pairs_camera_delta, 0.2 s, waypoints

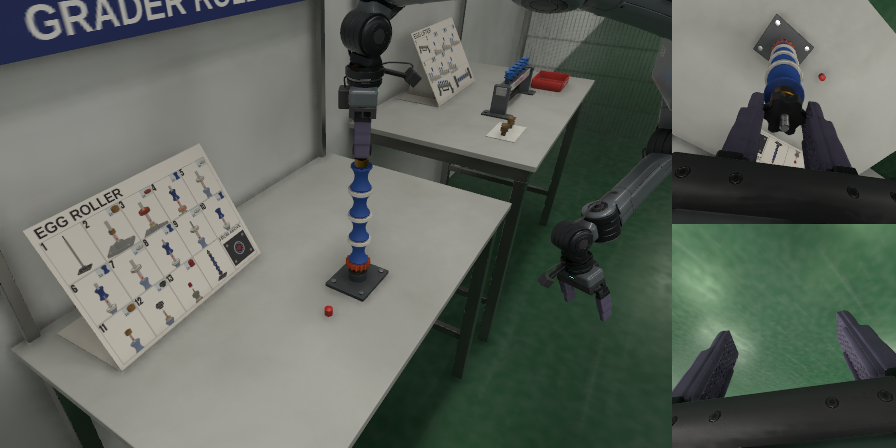R 623 200 1181, 40 81 44, -38 -29 88, 94. L 51 -150 922, 0 84 54, -9 54 -84, 38. Base. Camera 1450, 0 -84 -55

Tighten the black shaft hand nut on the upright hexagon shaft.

R: position x=+0 y=+0 z=+0 rotation rx=+0.2 ry=+0.0 rz=+0.7 | L: position x=+0 y=+0 z=+0 rotation rx=+0.1 ry=+0.4 rz=+0.3 grip=-3 | base forward=+0 left=+0 turn_left=+0.0
